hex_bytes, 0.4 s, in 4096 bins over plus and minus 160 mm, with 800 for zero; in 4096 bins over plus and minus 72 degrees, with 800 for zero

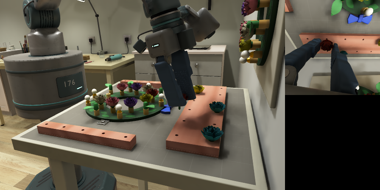R 90 152 451, 26 96 -7, 59 -10 80, 34. Camera 1024, -2 31 95, 100 5 0

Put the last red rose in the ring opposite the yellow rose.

BC08416B58C77A8B32AAF
